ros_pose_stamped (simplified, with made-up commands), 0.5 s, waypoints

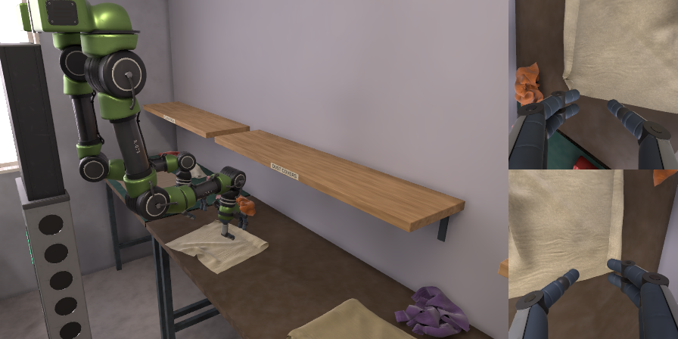R 502 -112 879, 41 17 -90, 87 21 44, 40, tips 0 -29 146, 12 28 147, -12 28 147. L 452 126 879, 45 1 -90, -88 -17 -44, 40, tips 0 29 146, 12 -28 146, -12 -28 147. Base. Camera -201 -1285 1607, 52 79 -33, 83 -55 0
right_pose: {position: {x: 0.5017, y: -0.1119, z: 0.8788}, orientation: {x: 0.597, y: 0.769, z: 0.198, w: 0.112}}
right_gripper: {position: 0.0401}
right_thumb: {thumb_x: 0.0000, thumb_y: -0.0291, thumb_z: 0.1457}
right_index: {index_x: 0.0115, index_y: 0.0282, index_z: 0.1468}
right_middle: {middle_x: -0.0115, middle_y: 0.0280, middle_z: 0.1470}
left_pose: {position: {x: 0.4524, y: 0.1259, z: 0.8793}, orientation: {x: -0.743, y: 0.628, z: -0.173, w: 0.150}}
left_gripper: {position: 0.0396}
left_thumb: {thumb_x: 0.0000, thumb_y: 0.0289, thumb_z: 0.1456}
left_index: {index_x: 0.0115, index_y: -0.0277, index_z: 0.1464}
left_middle: {middle_x: -0.0115, middle_y: -0.0277, middle_z: 0.1468}
base: {forward: 0.0000, left: 0.0000, turn_left: 0.000}

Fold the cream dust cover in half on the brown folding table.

right_pose: {position: {x: 0.5273, y: -0.1445, z: 0.8017}, orientation: {x: 0.639, y: 0.769, z: 0.021, w: 0.019}}
right_gripper: {position: 0.0498}
right_thumb: {thumb_x: 0.0000, thumb_y: -0.0341, thumb_z: 0.1457}
right_index: {index_x: 0.0115, index_y: 0.0332, index_z: 0.1469}
right_middle: {middle_x: -0.0115, middle_y: 0.0330, middle_z: 0.1470}
left_pose: {position: {x: 0.4583, y: 0.1287, z: 0.8032}, orientation: {x: -0.791, y: 0.612, z: -0.017, w: 0.022}}
left_gripper: {position: 0.0492}
left_thumb: {thumb_x: 0.0000, thumb_y: 0.0339, thumb_z: 0.1456}
left_index: {index_x: 0.0115, index_y: -0.0327, index_z: 0.1464}
left_middle: {middle_x: -0.0115, middle_y: -0.0327, middle_z: 0.1468}
